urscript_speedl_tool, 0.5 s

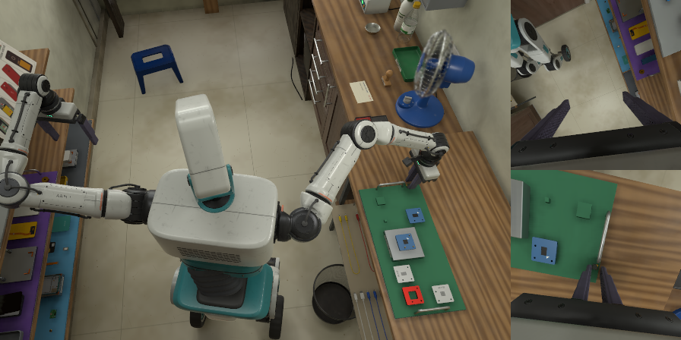R 553 1287 684, 0 100 0, -17 0 99, 21. L -636 1041 739, 0 100 0, -99 0 14, 128. Base. Camera 2139, -2 86 50, 100 3 0

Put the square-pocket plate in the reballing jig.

speedl(in_tool([0.002, -0.002, 0.006, 0.00, 0.00, 0.00]), a=5) # right
rq_move(214) # right
speedl(in_tool([0.000, 0.000, 0.000, 0.00, 0.00, 0.00]), a=5) # left
rq_move(0) # left
set_base([0.000, 0.000, 0.000])
